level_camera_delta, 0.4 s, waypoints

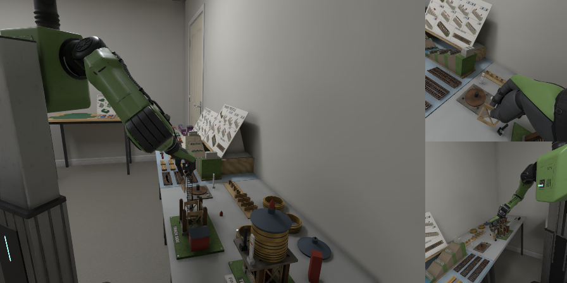R -109 383 909, -9 98 20, 93 1 37, 0, tips 15 39 124, 23 54 125, 6 54 125, -10 38 59. Base. Camera 524, 1 26 97, 100 -3 0

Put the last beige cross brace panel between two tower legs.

R433494492498458501500t501510497i500495498m500495498r500500500 B500500500
